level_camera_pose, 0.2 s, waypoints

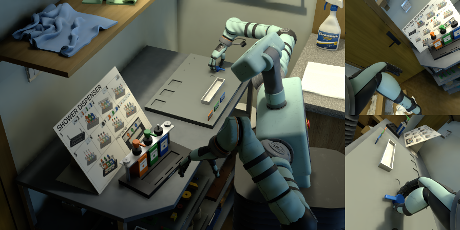R 186 1292 2024, 0 100 0, -83 0 -57, 19, tips 13 24 104, 20 56 105, 5 57 104. L 57 1014 1031, 0 100 0, 99 0 -15, 81, tips 13 10 103, 18 -89 104, 3 -90 105. Base. Camera 1329, -1 61 79, 100 2 0
R546823756500600500417500443019t500500500i500500500m500500500 L514754508500600500599500485081t500500500i500500500m500500500 B500500500

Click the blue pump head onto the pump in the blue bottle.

R546822756500600500417500443003t503532485i498484495m500484493 L514753508
